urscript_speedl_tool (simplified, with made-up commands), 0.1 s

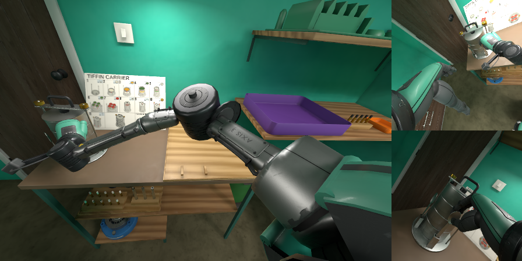R -416 353 394, -39 76 52, -44 -64 63, 5, tips 15 37 124, 26 58 127, 6 57 127, -10 42 58, -21 41 53. L -427 169 95, 0 100 0, 57 0 -82, 96, tips 15 12 123, 21 -106 124, 4 -106 125, -13 -107 122, -28 -104 102. Base. Head -35 29. Camera 498, 5 59 81, 100 -8 0

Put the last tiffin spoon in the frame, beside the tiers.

right: speedl(in_tool([0.000, 0.032, -0.045, 0.00, 0.00, 0.00]), a=5)
right: rq_move(228)
right: set_thumb([-0.001, -0.021, -0.003])
right: set_index([0.001, 0.016, -0.004])
right: set_middle([0.000, 0.017, -0.004])
right: set_ring([0.000, 0.000, 0.000])
right: set_little([0.000, 0.000, 0.000])
left: speedl(in_tool([0.000, 0.000, 0.000, 0.00, 0.00, 0.00]), a=5)
left: rq_move(0)
left: set_thumb([0.000, 0.000, 0.000])
left: set_index([0.000, 0.000, 0.000])
left: set_middle([0.000, 0.000, 0.000])
left: set_ring([0.000, 0.000, 0.000])
left: set_little([0.000, 0.000, 0.000])
set_base([0.000, 0.000, 0.00])
set_head([0.00, 0.00])
